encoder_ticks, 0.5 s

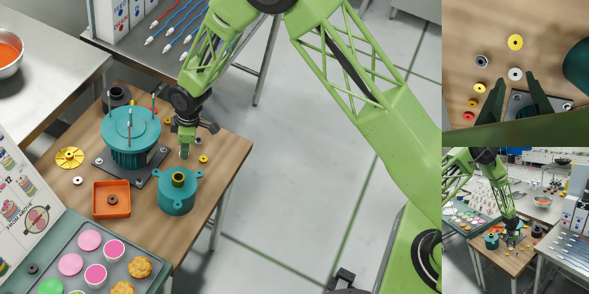R joints 7 52 113 1 15 -36, 793 -85 33, -1 1 -100, -48 88 1, 40. Torso joints 681. Base. Camera 418 722 1190, 19 -59 -78, -88 -45 12
2124,2643,3328,2060,2224,1634,40,681,0,0,2048

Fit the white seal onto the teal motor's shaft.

2123,2649,3327,2039,2220,1639,40,681,0,0,2048
